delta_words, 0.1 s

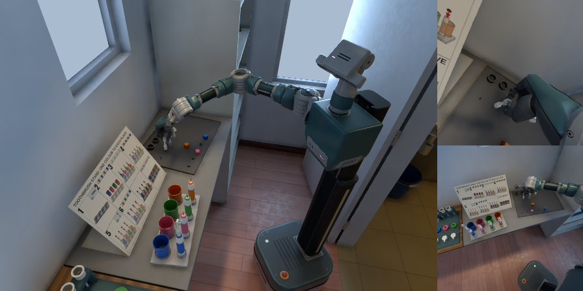R -241 897 1056, 1 100 0, -93 1 37, 4, tips 15 32 124, 16 58 126, 7 44 67, -10 40 59, -21 39 54. Base. Camera 1002, 2 66 75, 100 -2 0

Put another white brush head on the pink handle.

R right 9 up 21 near 31 ccw 1 close 4t501514496i502487496m500500498r500501498l500500499 B500500500
